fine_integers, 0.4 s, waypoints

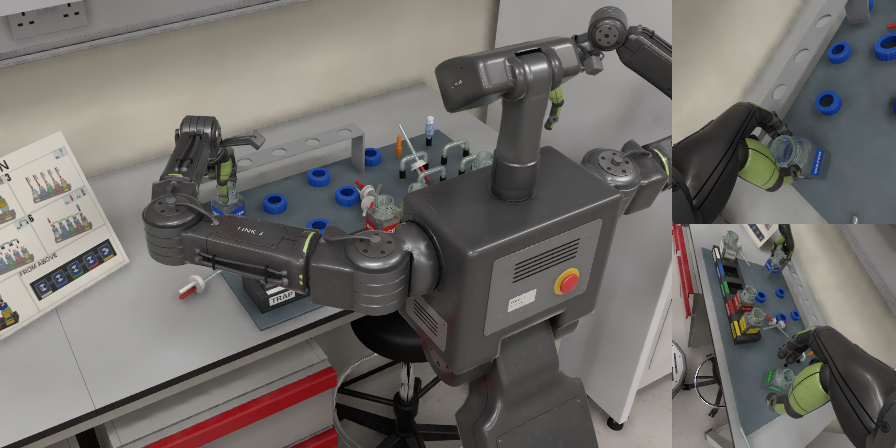R 309 -301 285, 1 0 -100, 69 72 1, 50, tips 15 14 124, 24 79 125, 6 80 125, -10 40 66, -21 39 59. L 619 227 123, -1 0 -100, -87 50 1, 35, tips 15 -21 124, 24 -71 126, 7 -71 125, -10 -40 65, -21 -39 59. Base. Camera -669 663 1038, 70 -38 -60, -49 -87 -2
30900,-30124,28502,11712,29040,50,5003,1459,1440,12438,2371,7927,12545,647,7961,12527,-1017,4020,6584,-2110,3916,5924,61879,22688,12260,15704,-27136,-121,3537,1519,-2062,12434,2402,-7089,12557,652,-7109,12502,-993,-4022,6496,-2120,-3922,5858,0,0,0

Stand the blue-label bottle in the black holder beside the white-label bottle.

30813,-30108,28537,11713,29040,56,5027,1453,1463,12437,2369,7938,12547,649,7984,12526,-1023,4009,6581,-2188,4015,5761,61879,22688,18260,15583,-27238,-206,2037,1739,-4403,11877,2268,-5830,12254,601,-6030,12206,-989,-4018,6092,-1994,-3924,5438,46,-16,3
